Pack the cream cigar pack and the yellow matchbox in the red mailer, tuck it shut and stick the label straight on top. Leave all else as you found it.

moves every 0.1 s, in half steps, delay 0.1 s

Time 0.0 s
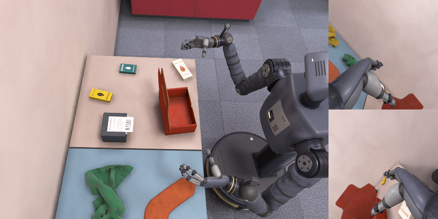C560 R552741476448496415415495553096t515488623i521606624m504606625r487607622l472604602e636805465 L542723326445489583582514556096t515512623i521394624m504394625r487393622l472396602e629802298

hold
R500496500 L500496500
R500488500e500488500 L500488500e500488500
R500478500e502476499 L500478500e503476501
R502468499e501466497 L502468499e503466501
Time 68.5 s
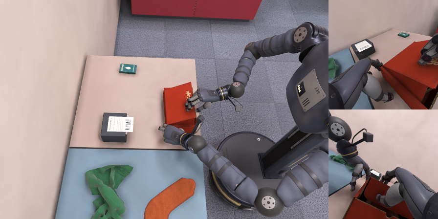C560 R547754396436573475426433497035t515521624i524571625m507571625r490540563l478539557e632745481 L526770376510589544594506467077t515500624i524408626m506407626r490460566l479461560e598717288

R506510501502502482500t500497500i500504500m500503500e482492502 Li500504500
R503504501501500473500t500496500i500505500m500504500 Li500503500
R504502499501500470500t501490500i500510500m500511500r500500501l501500501 L498498501500502500500t500494500i499500500m500505500
R506502501501500470500t501490499i500509500m499511500r500500502 L483480497500508500500t500487500i500498500m500512500
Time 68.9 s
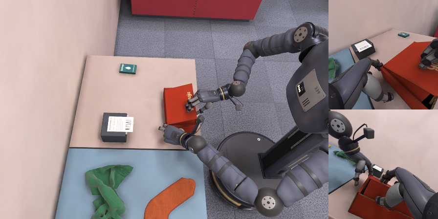C560 R549756396447581475417445497046t515516625i524576625m507578625r490540564l478539558e630744482 L526770376510589544594505467077t515500624i524409626m506407626r490460566l479461560e598717288

R507504500501500473500t500494500m499509500 L468462495499510503500t500487500m500512500
R510512500500500476500t500499500l500500501 L466456496499502513500t500488500i500498500m500512500
R514526500501500480500 L471462500496490522500t500489500m500512500
R514532500501500487500m500498500 L468472500496484529500t500490500m500513500
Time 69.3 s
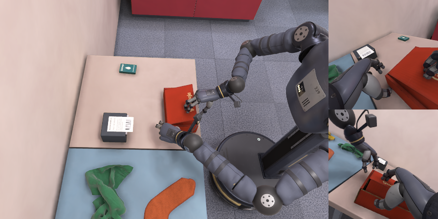C560 R551758396463590476408461497064t515508624i524585625m506590625r490540566l479539559e625742481 L520763376506590543593511464056t515485624i524407626m506421626r490460566l479461560e596714289

R513532501502500492500t500501500m500496500e505500504 L462484501495482532500t500491500i500499500m500507500
R508532502m500494500 L457498505495482532500t500493500m500506500
R503528501m500493500 L456502506497482531500t500499500i500503500m500502499
R503516501m499492500 L457502508495480532500t501491497i500509500m500507497r500500498l500500498
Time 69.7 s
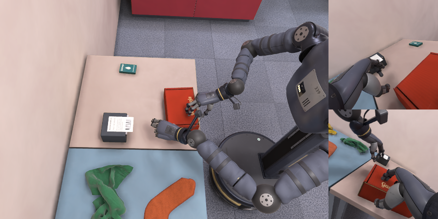C560 R554765396467592476406466497063t515509624i524584625m507590625r490540566l479539560e627742481 L511760376480590539592531476041t515475624i524406626m506432626r490460566l479461560e597718291

R503504501m499492501 L457498512495480532500t500498500i500506500m500501500r500500501l501500500
R500484500m499490501 L455498516495480532500i500510500r500500501e513550559
R494464506499496496500t500505500i500495500m500493500 L455496519495480532500i500510500l500500501e513548566
R481458522501488494500t500512500i500488500m500491500 L455500516495482532500i500511500e517550575
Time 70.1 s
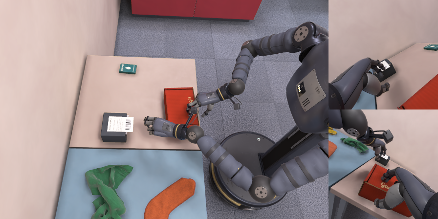C560 R554763396468592476406466496059t515509624i524584625m506583626r490540566l479539560e627742481 L501759379454583532585551488032t515472624i524416626m506434625r490460566l479461559e600729301

R468466541503480491500i500488500m501488500 L457508512496482529500i500512500e522548582
R458474552504474488500t500510500i500488500m500488500 L461512507495484528500t500501500i500509500e523538584
R451478560503470486500t500510500i500490500m500488500 L467514505495486525500t501489498i500504499m500505498r500500498l500500499e519530579
R449480564503468486500t500509500i500495500m500494500 L474514501497488521500t499500500i500505500m500500499r499500500l501500500
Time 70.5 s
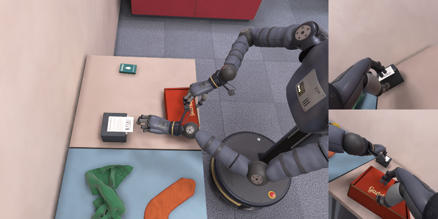C560 R547757405479594474406473481033t515522625i524570625m506571626r490540566l479539560e621731491 L491760381435572523573568496026t515473624i524430626m506434625r490460566l479461560e604738318

R449480564504468485500t500503500i500496500m500495500 L482512502498490516500t500496499i500505499m500502499r500500499
R451480562504468485500i500499500 L491506501t499505501i500503500m500497501r500500501
R449480561503468486500t500505499i500496500m500496499r500500499l500500499 Li500501500
R451482560503470486500t500501500i500499500m500499500r500500501l501500500
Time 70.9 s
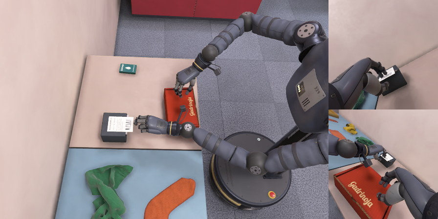C560 R537753420495597474411484458023t515527625i524565625m506565626r490540566l479539560e616715501 L487762381428566519568574499021t515470624i524434625m506435625r490460566l479461559e606741328

R457484554503472486500t500505499i500498499m500498499r500500499
R466486540502476489500t500499500i500501500m500501500r500500501l500500501
R477490527503482493500
R490494514
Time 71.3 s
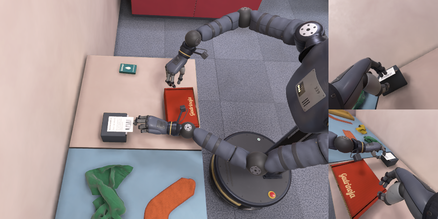C560 R528749430508597476419492442018t515530624i524563625m506563625r490540566l479539560e611708500 L487762381428566519567574499023t515472624i524434625m506433625r490460566l479461560e606741328

R498498504
R502500499500500500500
hold
R500502500 L498500501
L487504502
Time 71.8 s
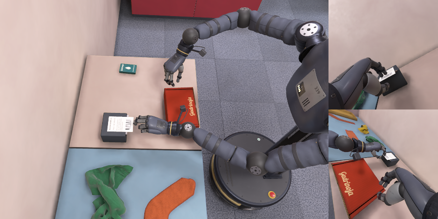C560 R528749431509597477420493440020t515529624i524564625m506564625r490540566l478539560e609707499 L487762381428566519567574499023t515472624i524434625m506433625r490460566l479461560e606741328

L474508501e477478516
L468508500e466468511
L468506500t500495500i500505500m500505500e464462507
L470502499e465460512
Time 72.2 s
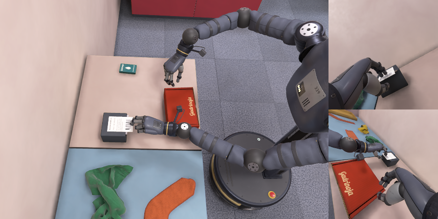C560 R528749432509597477420493440020t515529624i524564625m506564625r490540566l478539560e609708499 L483763381428566519567574499023t515472624i524434625m506433625r490460566l479461560e602737331

L473500499t500495500i500506500m500505500e469462511
L484498501t500495500i500506500m500505500e480476506
L494498499t500496500i500506500m500505500e492490498
Lt500496500i500506500m500505500e497494495
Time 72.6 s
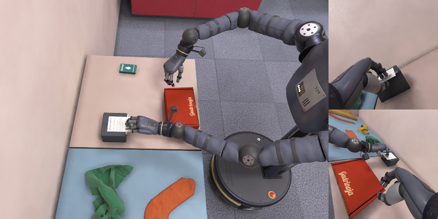C560 R528749432509597477420493440020t515529624i524564625m506564625r490540566l478539560e609708499 L477763381427566519567574499012t515467624i524440626m506439625r490460566l479461560e596730333

L502496499t500495500i500506500m500501500
Lt500495500i500506500
L500500500t500497499i499502499m500502499e496494493
Lt501494497i498504497m500504498r500500497l500500498e493492493
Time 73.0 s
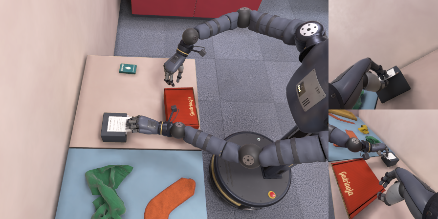C560 R528749431509597477420493440020t515529624i524564625m506564625r490540566l478539560e609707499 L477763381427566519567574499003t515463625i524446627m506442625r490460566l479461560e595729332

L500498500l500500497
L499500498t501491498i499506497m500505499r500500497
Lt501494499r500500497l501500497
Lt500494499r500500497
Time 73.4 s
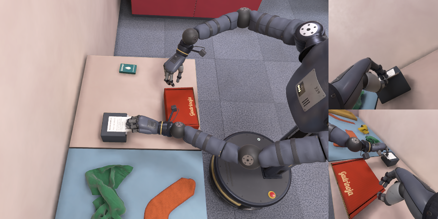C560 R528749432509597477420493440020t515529624i524564625m506564625r490540566l478539560e609708499 L477762381427566519567574499000t515461624i523446625m507444625r490460563l479461557e594728331

L500504500m499505498r500500497l501499498
hold
Lt500493498r500499498l500499498
hold
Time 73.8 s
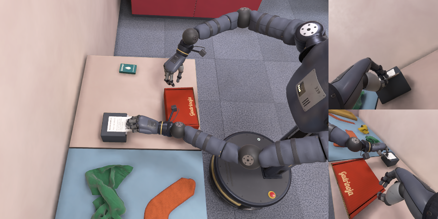C560 R528749432509597477420493440020t515529624i524564625m506564625r490540566l478539560e609708499 L477762381427566519567574499000t515461624i524447626m506445625r491460560l479460554e594728331

hold
L500478500498500508500r499499498l500499499
L502450499500500517500
L506428501500500522500
L514422503500500524500
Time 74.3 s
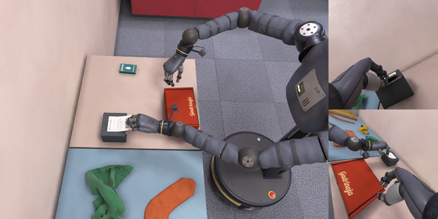C560 R527749432509597477420493440020t515529624i524564625m506564625r490540566l478539560e609708499 L477757381423561519562578498000t515460624i524448625m506447624r490459558l479459552e595729329

L535430513500498524500e512514468
L556448525501498519500
L576472533500498510500
L589492539501496504500
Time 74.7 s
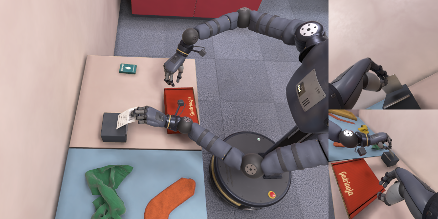C560 R528749431509597477420493440020t515529624i524564625m506564625r490540566l478539560e609708499 L484742384414548518549587499000t515460624i524449625m506447624r490458558l479459552e598732322

L596502541501496502500
L596504541500496500500e543540500
L596504541500496500500e541534504
L594506543500496500500e543534510
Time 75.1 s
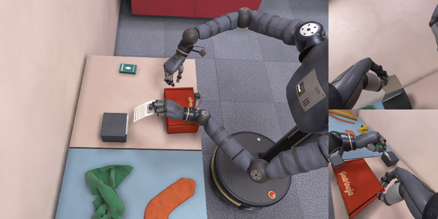C560 R528749432509597477420493440020t515529624i524564625m506564625r490540566l478539560e609708499 L504741392413547515548588501000t515460624i524449625m506447624r490459558l479459552e607742321

L594506543500496500500e544532516
L596506541500496500500e544530519
L593504541501496502500
L586504538
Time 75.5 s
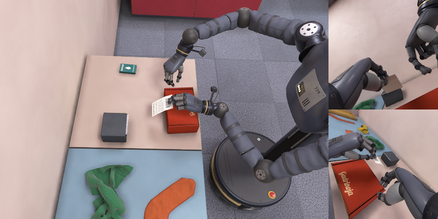C560 R528749432509597477420493440020t515529624i524564625m506564625r490540566l478539560e609707499 L525742401413547513548588502000t515460624i524449625m506447624r490459558l479459552e617749323

L569502531500498500500
L548502521
L525502512500498500500
hold
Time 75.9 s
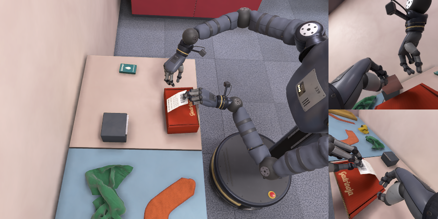C560 R528749432509597477420493440020t515529624i524564625m506564625r490540566l478539560e609708499 L540743407412547511547588503000t515460624i524449625m506447624r490459558l479459552e625753327

L500502500
hold
hold
L502504499503498501500
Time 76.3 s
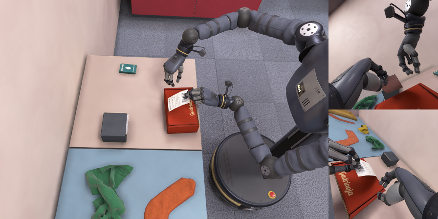C560 R528749431509597477420493440020t515529624i524564625m506564625r490540566l478539560e609708499 L541743408412547511547588503000t515460624i524449625m506447624r490459558l479459552e625753328

L504508499507498500500
L506510498510498500500
L504510499508496502500
L504516499506496501500
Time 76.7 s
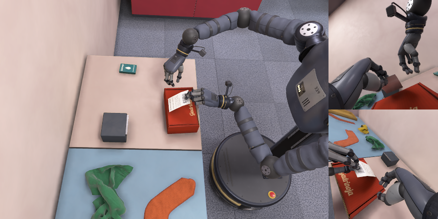C560 R528749432509597477420493440020t515529624i524564625m506564625r490540566l478539560e609708499 L542745407412546512547588508000t515460624i524449625m506447624r490459558l479459552e627754329

L507522500506498501500
L513528501
R501500494 L517532500
R503504472500498500500 L518534502
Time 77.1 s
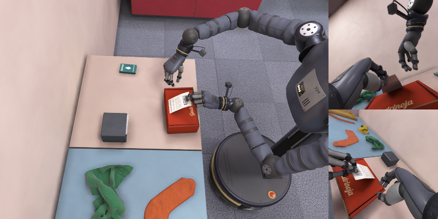C560 R528749432509597477420493440020t515529624i524564625m506564625r490540566l478539560e609708499 L543749407411545512546588512000t515460624i524449625m506447624r490459558l479459552e629755330

R506508445 L517534500e506502498
R507514421500496500500 L514534500
R507518411500496500500 L509528499
R507522418500496500500 L504518499
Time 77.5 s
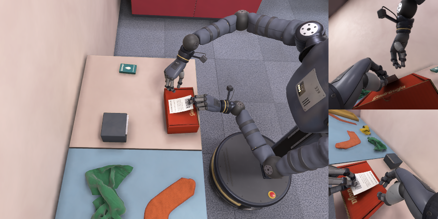C560 R529751421510597477421493439020t515529624i524564625m506564625r490540566l478539560e606710495 L547756408411545512546588512000t515460624i524449625m506447624r490459558l479459552e631756329

R506524438500496500500
R504528463 L501500502
R503534483
R501536494
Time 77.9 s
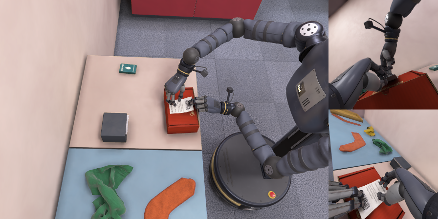C560 R530756407511597477423494436020t515529624i524564625m506564625r490540566l478539560e601714488 L548759408411545512546588512000t515460624i524449625m506447624r490459558l479459552e631756329

R500532500 L500500500499500498500t501496498i500502499m500502499r500499500
R500520500 L503498501496500493500t500498500i500501500m500501500r500499500
L506494501492502488500t500501500i500499500m500499500r500501500
Rt498500501m500501501 L506494501491502487500t500501500i500497500m500497500r500501500
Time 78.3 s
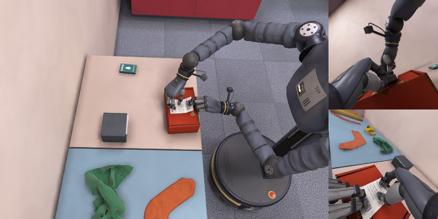C560 R530761407510597477423493437019t516529624i524564625m506563625r490540566l478539560e602716487 L548759408412547511548587511000t514461624i524449625m506447624r490458558l479459552e631756329

L506494501491500487500t500502499i500496500m500495500
Rm500502501 L508494502492500484500t500502499i500495500m500495500
L509492503495500482500t501511499i500487500m500488501r500500503l500502502
Rt496501500 L511492502498498479500t501521499i500484500m500481501r500501504l501502503
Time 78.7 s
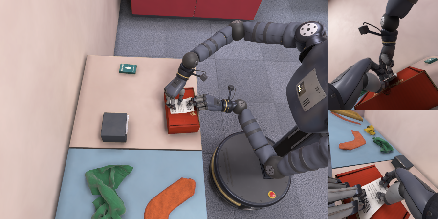C560 R529761407510597477423493437020t517529625i524564625m506563625r490540566l478539560e602716487 L549759408418556508557582505006t514465625i524445625m506443624r490459558l479459552e633756329

R501516502 L511492502500496478500t501522498i500483500m500485500l500501505
Rm500503502 L509494503499496477500t501518498m500491500l500500504e491498511
Rt494503499m500504502e501498504 L511496505498498475500t500515498r500500502l500500503e476492507
Rt492504499 L511496505498498472500r500500502e470488506
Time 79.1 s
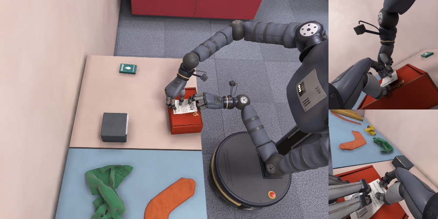C560 R530761406511597477423493437022t519527625i524564625m506563625r490540566l478539560e602716487 L550758408427568505568573505039t516481623i524427625m506426625r490460562l478461557e633756332

Rt491504498 L506500501498496472500t500508500r500500502l500500502e468486507
Rt491504498 L498506501496496473500t500503501r500500502e464484507
Rt491499499i500504500m500508502 L494512502498496475500t500497501r500500502e464482507
Rt493490500i500509500m500515502 L486524500498496479500t499492502r500500502l501500500e465482502
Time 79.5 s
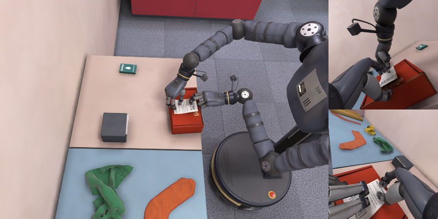C560 R530761406510597477423493437018t516531624i524564625m506563624r490540566l478539560e602715487 L553758408441581502581559506051t516492622i524425625m506425625r490460564l478461559e626754333

Rt493488500m500517502 L480536499497498485500t499492501e466484496
Rt495485500m500517502 L489536498497498492500t500493501e477488494
Rt498487500i500502500 L501540497497498495500t500497501e489494491
Rt500488501 L509534496499500496500t501502502e492496488
